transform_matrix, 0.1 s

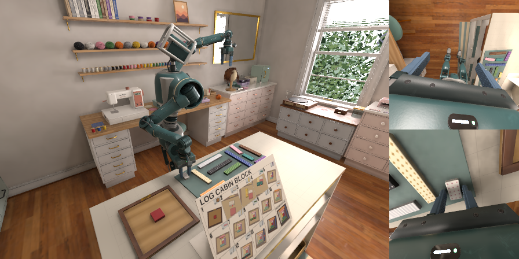R -70 -431 880, 0 1 -100, -99 -14 0, 38. L 513 117 1385, 0 0 -100, 0 -100 0, 110. Base. Camera -339 -1169 1555, 36 82 -45, 91 -41 0
right matrix: 0.141 -0.990 -0.004 -0.070 -0.990 -0.141 0.008 -0.431 -0.009 0.003 -1.000 0.880; gripper: 0.038
left matrix: 1.000 0.000 0.001 0.513 0.000 -1.000 0.000 0.117 0.001 0.000 -1.000 1.385; gripper: 0.110
base: 0.000 0.000 0.000

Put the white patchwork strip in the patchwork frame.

right gripper: 0.023
